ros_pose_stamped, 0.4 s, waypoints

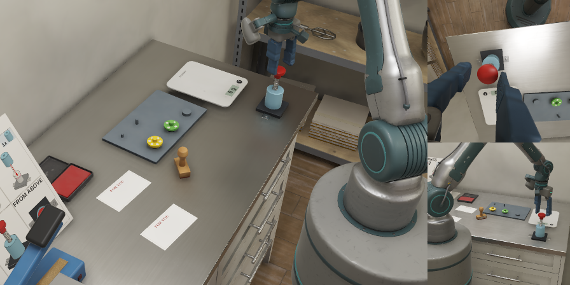R 555 -203 1066, -1 0 -100, 0 100 0, 53. Camera -330 865 1965, 54 -52 -66, -65 -76 7
pose: {position: {x: 0.5551, y: -0.2026, z: 1.0656}, orientation: {x: 0.001, y: -1.000, z: -0.001, w: 0.003}}
gripper: {position: 0.0528}

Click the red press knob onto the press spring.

pose: {position: {x: 0.5552, y: -0.2028, z: 1.1331}, orientation: {x: 0.000, y: -1.000, z: 0.000, w: 0.000}}
